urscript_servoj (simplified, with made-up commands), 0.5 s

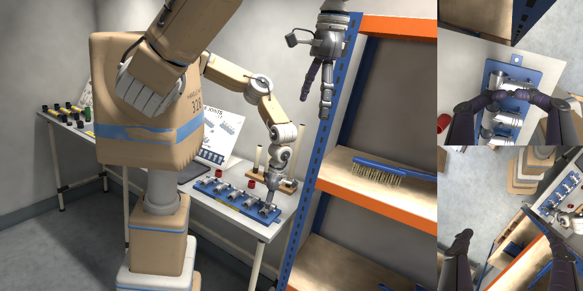R joints 149 12 -121 86 -84 58 61, 364 -189 541, 0 0 -100, 0 100 0, 126, tips 0 -74 146, 0 74 147. L joints 76 0 -124 61 -53 3 -132, 400 125 49, 0 0 -100, -32 -95 0, 9, tips 0 14 130, 0 -12 130. Torso joints 698. Base. Camera 155 -788 670, 2 92 -39, 99 2 10
right: servoj([2.6012, 0.2062, -2.1038, 1.5026, -1.4692, 1.0039, 1.0616])
right: rq_move(0)
right: set_thumb([0.000, -0.074, 0.146])
right: set_index([0.000, 0.074, 0.147])
left: servoj([1.3230, -0.0030, -2.1724, 1.0663, -0.9282, 0.0462, -2.3093])
left: rq_move(236)
left: set_thumb([0.000, 0.014, 0.130])
left: set_index([0.000, -0.012, 0.130])
set_torso([0.698])
set_base([0.000, 0.000, 0.0000])

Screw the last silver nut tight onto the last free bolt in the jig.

left: servoj([1.2039, 0.0509, -1.8676, 0.9940, -1.1125, -0.1457, -1.4158])
left: rq_move(223)
left: set_thumb([0.000, 0.016, 0.130])
left: set_index([0.000, -0.015, 0.130])
